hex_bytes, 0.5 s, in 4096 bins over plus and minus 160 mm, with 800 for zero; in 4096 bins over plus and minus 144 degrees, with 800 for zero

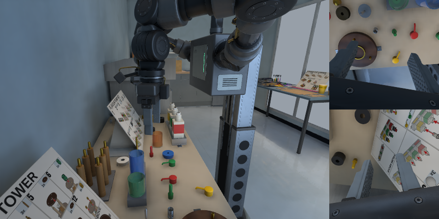R -150 224 1062, -8 99 13, -84 0 -54, 36. L -34 185 469, 0 100 0, 19 0 98, 78. Base. Camera 486, 0 29 96, 100 1 0

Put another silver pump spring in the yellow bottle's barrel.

3569EC7278308479DEAB87FF8047FE8008008004B6800800800
